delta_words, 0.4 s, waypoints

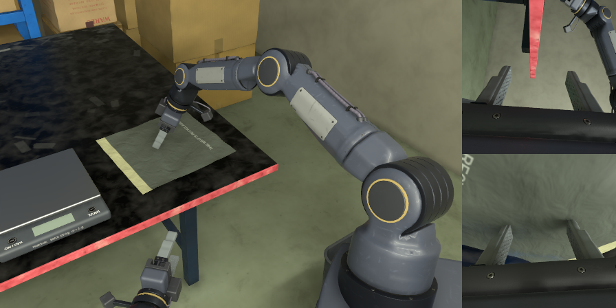R -185 708 982, -43 90 6, -12 0 -99, 70. L -108 724 584, 20 0 98, 0 -100 0, 70. Camera 1524, 2 62 79, 100 -3 0

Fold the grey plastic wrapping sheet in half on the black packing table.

R right 18 down 1 near 16 cw 1 L right 0
